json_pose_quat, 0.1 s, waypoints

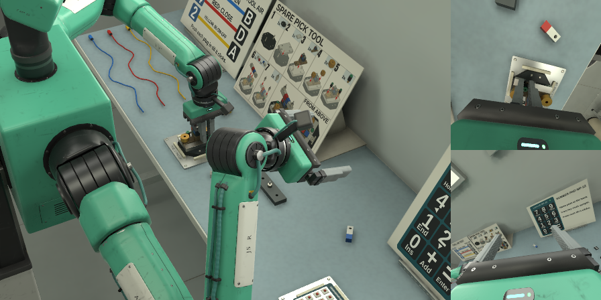R 434 -425 1359, 90 18 -40, 4 -94 -34, 110. L 486 183 929, 0 0 -100, -100 -7 0, 10. Base. Camera -122 -1189 2125, 33 69 -64, 89 -45 -2
{"right": {"position": [0.434, -0.425, 1.359], "rotation": [0.154, -0.834, 0.075, -0.524], "gripper": 0.110}, "left": {"position": [0.486, 0.183, 0.929], "rotation": [0.000, -0.730, 0.684, -0.001], "gripper": 0.010}, "base": [0.000, 0.000, 0.000]}

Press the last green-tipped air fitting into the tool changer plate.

{"right": {"position": [0.434, -0.425, 1.360], "rotation": [0.154, -0.834, 0.075, -0.525]}, "left": {"position": [0.486, 0.183, 0.926], "rotation": [0.001, -0.730, 0.684, 0.002], "gripper": 0.000}, "base": [0.000, -0.001, 0.000]}
